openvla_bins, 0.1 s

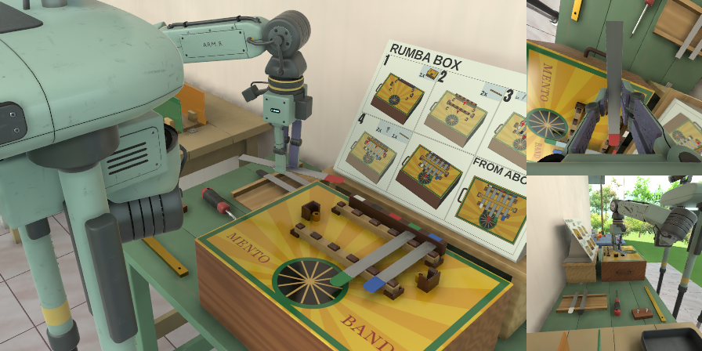R 41 -28 1025, 0 87 50, 46 -44 77, 21. Base. Camera 737, 0 -87 -50

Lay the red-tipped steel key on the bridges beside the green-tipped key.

133 130 120 129 149 140 0 128 128 128
